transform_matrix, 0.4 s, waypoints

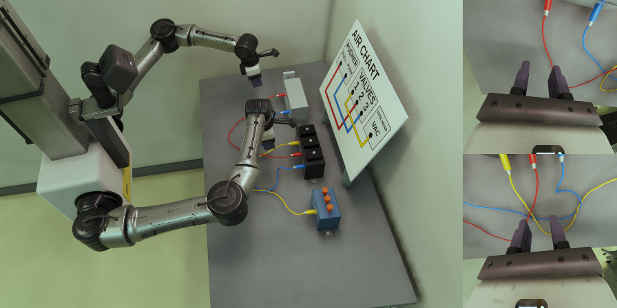R 591 30 154, 14 -1 -99, -9 -100 0, 35. L 618 349 153, 15 -1 -99, -9 -100 0, 35. Base. Camera 449 -696 1141, 0 58 -81, 98 -17 -12
right matrix: 0.986 -0.088 0.140 0.591 -0.088 -0.996 -0.009 0.030 0.141 -0.003 -0.990 0.154; gripper: 0.035
left matrix: 0.984 -0.086 0.154 0.618 -0.085 -0.996 -0.011 0.349 0.154 -0.003 -0.988 0.153; gripper: 0.035
base: 0.000 0.000 0.000

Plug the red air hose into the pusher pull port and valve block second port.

done
